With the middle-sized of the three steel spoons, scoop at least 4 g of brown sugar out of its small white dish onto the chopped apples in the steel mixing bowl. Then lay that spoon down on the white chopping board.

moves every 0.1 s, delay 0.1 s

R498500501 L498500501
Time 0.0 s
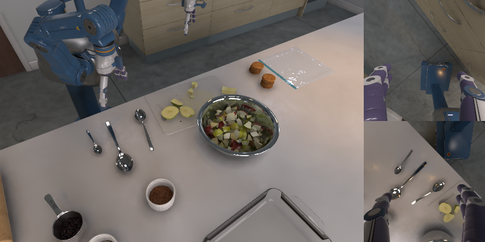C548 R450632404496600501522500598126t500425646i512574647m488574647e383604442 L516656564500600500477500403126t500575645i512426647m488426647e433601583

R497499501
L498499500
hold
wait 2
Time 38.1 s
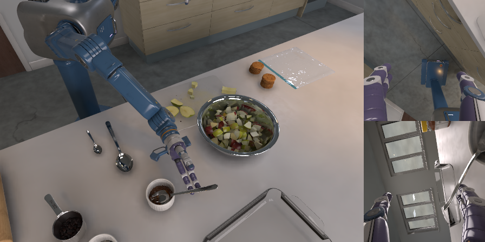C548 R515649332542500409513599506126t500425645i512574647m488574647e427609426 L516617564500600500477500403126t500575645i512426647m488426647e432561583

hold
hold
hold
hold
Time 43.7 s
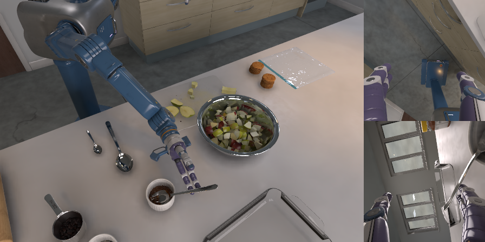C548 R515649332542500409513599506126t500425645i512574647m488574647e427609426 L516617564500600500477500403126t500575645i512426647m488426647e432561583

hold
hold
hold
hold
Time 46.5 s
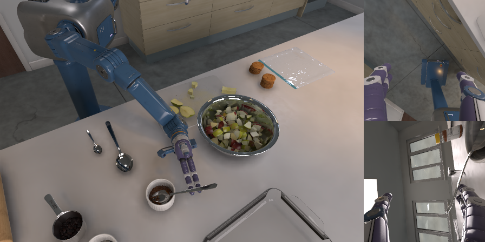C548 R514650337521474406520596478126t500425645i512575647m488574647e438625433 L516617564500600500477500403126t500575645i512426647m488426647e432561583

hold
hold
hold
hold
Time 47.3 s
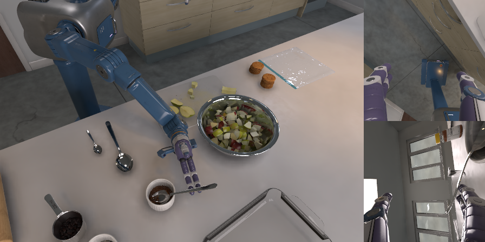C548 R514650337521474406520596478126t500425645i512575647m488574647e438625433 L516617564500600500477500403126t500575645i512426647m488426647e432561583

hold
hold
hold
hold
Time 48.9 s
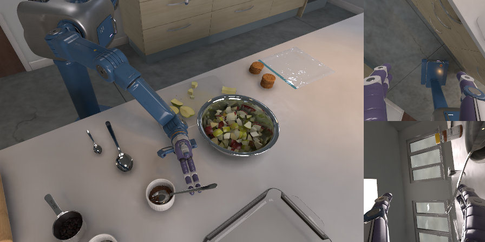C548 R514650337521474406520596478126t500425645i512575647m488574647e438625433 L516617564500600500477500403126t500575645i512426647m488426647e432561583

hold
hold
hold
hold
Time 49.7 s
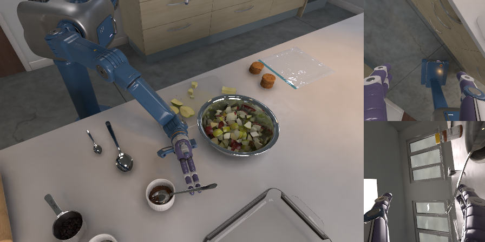C548 R514650337521474406520596478126t500425645i512575647m488574647e438625433 L516617564500600500477500403126t500575645i512426647m488426647e432561583

hold
hold
hold
hold
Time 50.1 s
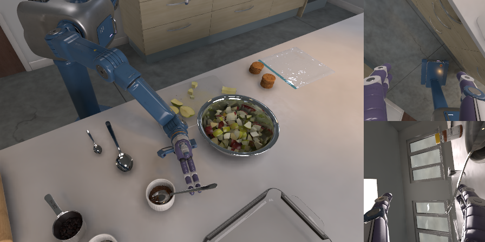C548 R514650337521474406520596478126t500425645i512575647m488574647e438625433 L516617564500600500477500403126t500575645i512426647m488426647e432561583

hold
hold
hold
hold
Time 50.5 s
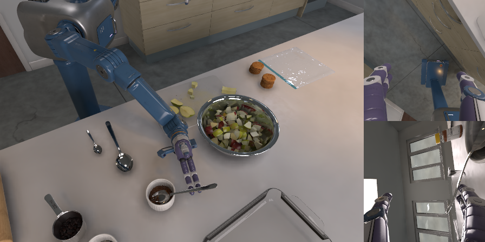C548 R514650337521474406520596478126t500425645i512575647m488574647e438625433 L516617564500600500477500403126t500575645i512426647m488426647e432561583

hold
hold
hold
hold
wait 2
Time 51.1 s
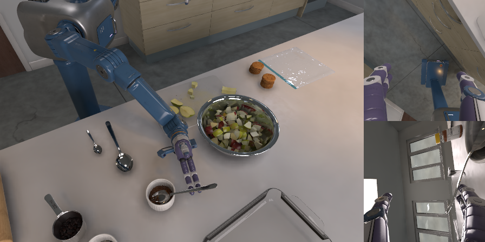C548 R514650337521474406520596478126t500425645i512575647m488574647e438625433 L516617564500600500477500403126t500575645i512426647m488426647e432561583

hold
hold
hold
hold
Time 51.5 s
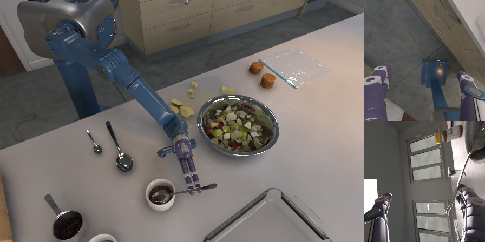C548 R514650337521474406520596478126t500425645i512575647m488574647e438625433 L516617564500600500477500403126t500575645i512426647m488426647e432561583

hold
R493498502500501502500
R494499501501501503500
R495500501502500504500
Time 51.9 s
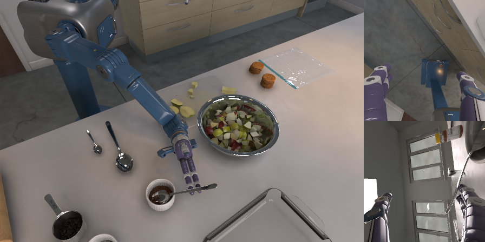C548 R515650337521474406519596478126t500425645i512575647m488574647e439625433 L516616564500600500477500403126t500575645i512426647m488426647e432561583

R495501501503500505500
R494501500503500505500
R495501500503500505500
R494500500
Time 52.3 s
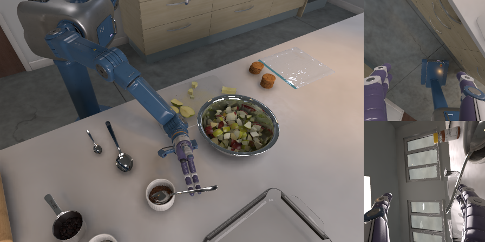C548 R516652336523480405513598482126t500425645i512574647m488574647e438625433 L516616564500600500477500403126t500575645i512426647m488426647e432561583

R493499501501500502500
R492498500
R492497499
R491497499
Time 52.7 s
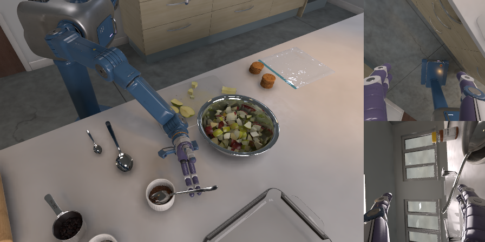C548 R516653335524482405510598484126t500425645i512574647m488574647e438625432 L516617564500600500477500403126t500575645i512426647m488426647e432561583

R491497499
R491497499
R491497500500501500500
R490496501501501499500
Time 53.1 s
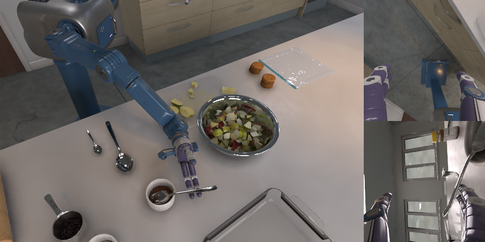C548 R516652334524482405510598484126t500425645i512574647m488574647e438626432 L516617564500600500477500403126t500575645i512426647m488426647e432561583

R490493502502501497500
R488491500503500495500
R487490500504500494500
R487491500504500495500
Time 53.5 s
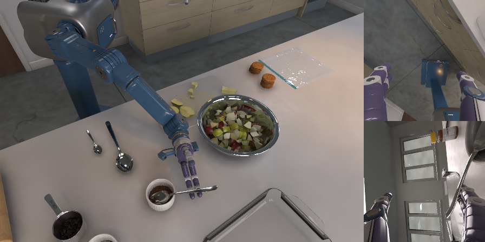C548 R516651333524484404514598487126t500425645i512574647m488574647e438625432 L516617564500600500477500403126t500575645i512426647m488426647e432561583

R489493501503500496500
hold
hold
R492498502
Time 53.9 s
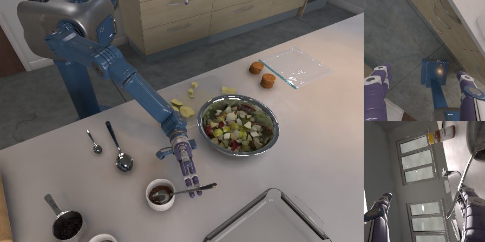C548 R515649332523487404520598492126t500425645i512574647m488574647e436621431 L516616564500600500477500403126t500575645i512426647m488426647e432561583

hold
hold
hold
hold
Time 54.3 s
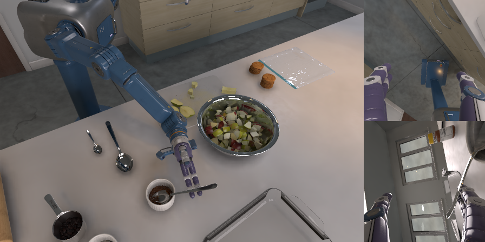C548 R515649332523487404520598492126t500425645i512574647m488574647e436621431 L516617564500600500477500403126t500575645i512426647m488426647e432561583

hold
hold
hold
hold
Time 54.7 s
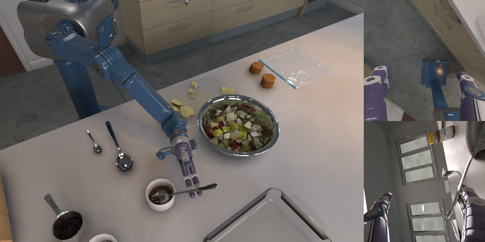C548 R515649332523487404520598492126t500425645i512574647m488574647e436621431 L516617564500600500477500403126t500575645i512426647m488426647e432561583

hold
hold
hold
hold
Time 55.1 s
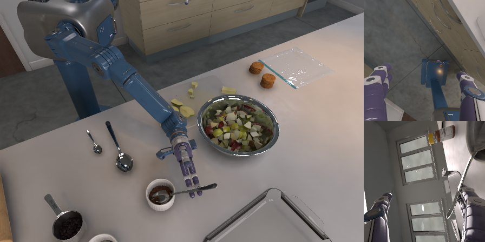C548 R515649332523487404520598492126t500425645i512574647m488574647e436621431 L516616564500600500477500403126t500575645i512426647m488426647e432561583

hold
hold
hold
hold
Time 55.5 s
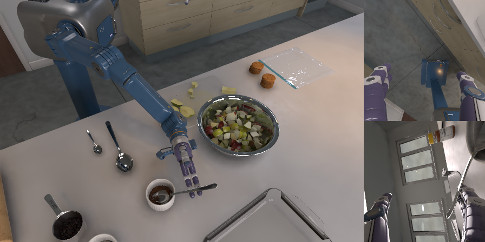C548 R515649332523487404520598492126t500425645i512574647m488574647e436621431 L516616564500600500477500403126t500575645i512426647m488426647e432561583

hold
hold
hold
hold
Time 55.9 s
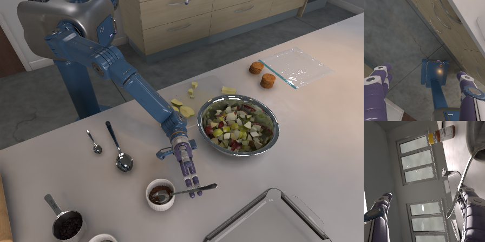C548 R515649332523487404520598492126t500425645i512574647m488574647e436621431 L516617564500600500477500403126t500575645i512426647m488426647e432561583

hold
hold
hold
hold
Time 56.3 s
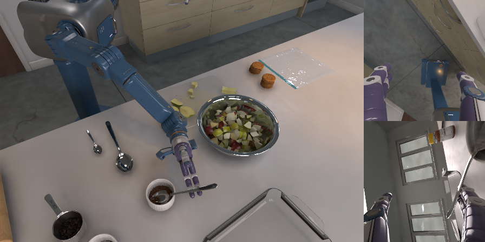C548 R515649332523487404520598492126t500425645i512574647m488574647e436621431 L516617564500600500477500403126t500575645i512426647m488426647e432561583

hold
hold
hold
hold
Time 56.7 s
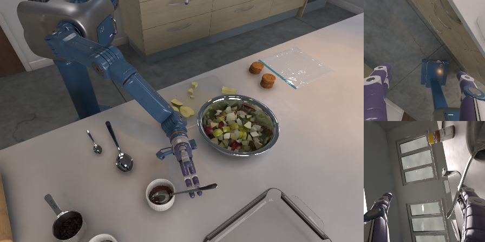C548 R515649332523487404520598492126t500425645i512574647m488574647e436621431 L516616564500600500477500403126t500575645i512426647m488426647e432561583

hold
hold
hold
hold
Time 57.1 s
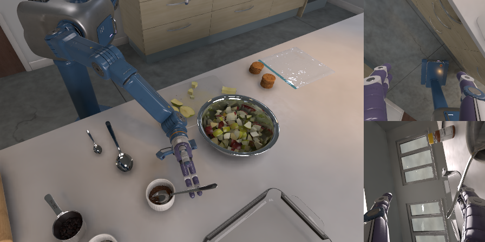C548 R515649332523487404520598492126t500425645i512574647m488574647e436621431 L516617564500600500477500403126t500575645i512426647m488426647e432561583

hold
hold
R491498503501501500500t500509500i500490500m500490500
R491499504t500512500i500488500m500488500
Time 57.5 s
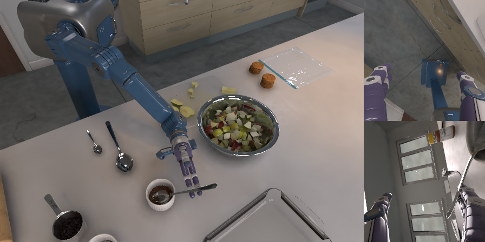C548 R515649332523487404520598492126t500425645i512574647m488574647e436621431 L516617564500600500477500403126t500575645i512426647m488426647e432561583

R491500505501500499500t500512500i500489500m500489500
R492501507501500498500t500509500i500489500m500489500
R491502507501500498500t500507500i500496500m500496500
R492503507501500498500t500506500i500496500m500496500
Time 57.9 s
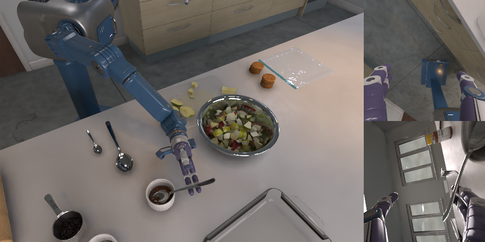C548 R514650333523488403522597494104t500439646i512561647m488560647e436619431 L516616564500600500477500403126t500575645i512426647m488426647e432561583

R492502506501500498500i500496500m500497500
R492502507501500498500t500499500
R492501505501500499500t500500499
R493500503t500501500i500498500m500498500
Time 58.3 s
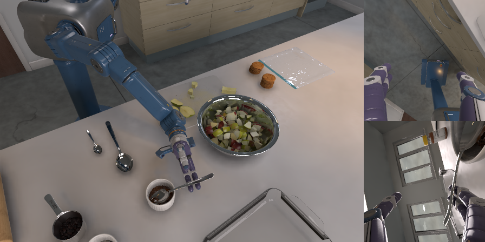C548 R514652336524489403525597496094t500444646i512556647m488555647e436617431 L516617564500600500477500403126t500575645i512426647m488426647e432561583

R493499502t500511501i500491501m500491501
Rt500520500i500484500m500484500
Rt500518500i500485500m500485500
Rt500492499i500506499m500507499
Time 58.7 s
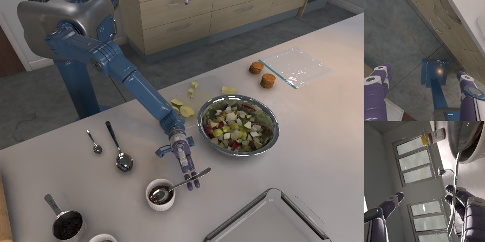C548 R513653336524490403525597496077t500453646i512548647m488547647e436617431 L516617564500600500477500403126t500575645i512426647m488426647e432561583

hold
hold
Rt500497500i500500499m500500499
R494499502500500499500t500515500i500488500m500488500
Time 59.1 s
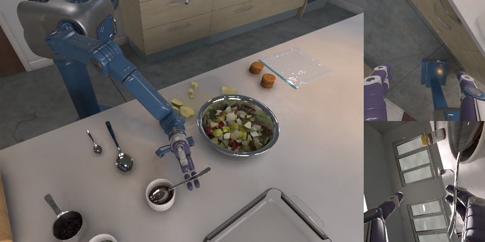C548 R513653336524490403525597496086t500448646i512551647m488551647e436617431 L516616564500600500477500403126t500575645i512426647m488426647e432561583

hold
R493500503501500499500t500511499i500487500m500487500
R493501504501500498500i500495500m500495500
R493502504501500498500t500501500i500495500m500495500
